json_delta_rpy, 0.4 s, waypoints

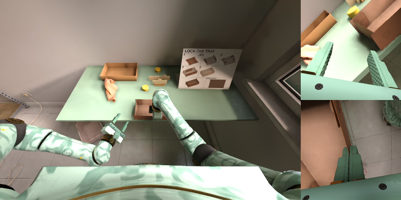R 415 -27 807, 2 10 -99, -100 2 -2, 0. L 379 164 849, 92 -28 -26, -37 -55 -74, 59. Base. Head 0 54. Camera 129 0 1394, 58 0 -81, 0 -100 0

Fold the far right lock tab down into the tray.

{"right": {"position": {"x": -0.1, "y": -0.1, "z": -0.1}}, "left": {"position": {"x": -6.2, "y": -7.1, "z": -6.3}, "rotation": {"roll": 8.6, "pitch": -10.7, "yaw": -11.0}}}
